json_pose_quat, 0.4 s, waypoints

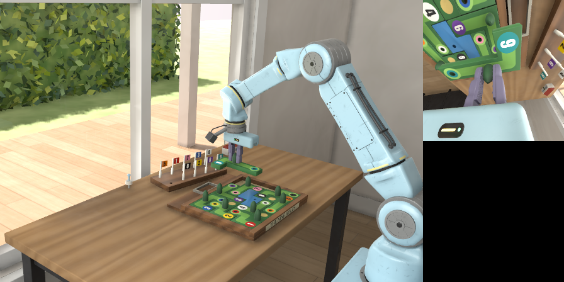R 605 -93 912, 2 -5 -100, 100 -2 2, 16. Base. Camera -131 1047 1407, 56 -77 -31, -80 -60 5
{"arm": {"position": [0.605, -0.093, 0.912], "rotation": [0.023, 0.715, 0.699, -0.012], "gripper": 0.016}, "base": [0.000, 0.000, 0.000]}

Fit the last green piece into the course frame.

{"arm": {"position": [0.588, -0.180, 0.870], "rotation": [0.001, 0.709, 0.705, -0.002], "gripper": 0.000}}
